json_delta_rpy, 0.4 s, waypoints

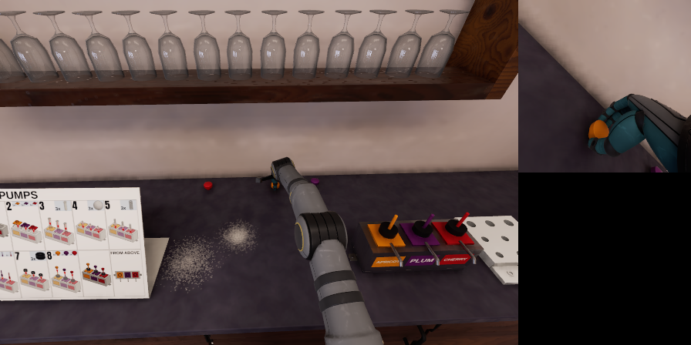R 741 64 23, 10 0 -99, 99 -5 10, 28, tips 13 18 104, 18 58 105, 3 58 105. Base. Camera 26 156 662, 78 -3 -63, -4 -100 0

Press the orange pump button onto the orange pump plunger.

{"arm": {"position": {"x": -8.8, "y": -8.1, "z": 25.9}, "grip": 0.16, "thumb": {"thumb_x": 0.0, "thumb_y": 12.0, "thumb_z": -2.0}, "index": {"index_x": -1.0, "index_y": -8.0, "index_z": -2.0}, "middle": {"middle_x": 0.3, "middle_y": -3.7, "middle_z": -1.1}}}
